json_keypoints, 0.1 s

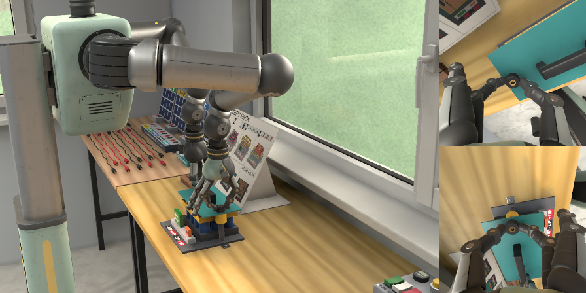R 372 -62 121, 0 0 -100, -99 11 0, 20, tips 0 -20 144, 23 82 144, 0 17 146, -23 85 142. L 374 131 120, 0 0 -100, -55 -83 0, 20, tips 0 20 145, 23 -88 141, 0 -18 146, -23 -85 142. Base. Camera -179 -1441 754, 36 89 -29, 92 -39 -4
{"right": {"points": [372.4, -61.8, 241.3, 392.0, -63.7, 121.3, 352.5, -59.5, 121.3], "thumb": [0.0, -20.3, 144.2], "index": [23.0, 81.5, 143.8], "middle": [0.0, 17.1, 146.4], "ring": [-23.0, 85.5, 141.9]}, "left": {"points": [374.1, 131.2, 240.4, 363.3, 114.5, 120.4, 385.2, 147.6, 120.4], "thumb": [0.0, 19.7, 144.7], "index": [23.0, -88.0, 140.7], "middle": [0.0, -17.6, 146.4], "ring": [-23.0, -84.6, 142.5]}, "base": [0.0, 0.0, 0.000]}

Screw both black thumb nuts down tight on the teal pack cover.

{"right": {"points": [373.7, -63.3, 241.7, 383.7, -70.0, 121.6, 363.1, -56.3, 121.7], "thumb": [0.0, -10.2, 140.6], "index": [23.0, 80.1, 144.5], "middle": [0.0, -1.3, 138.9], "ring": [-23.0, 83.1, 143.1]}, "left": {"points": [373.0, 131.5, 240.5, 362.2, 125.4, 120.5, 383.9, 137.3, 120.5], "thumb": [0.0, 7.3, 140.1], "index": [23.0, -88.9, 140.3], "middle": [0.0, 1.3, 138.3], "ring": [-23.0, -83.3, 142.8]}, "base": [0.1, -0.1, 0.000]}
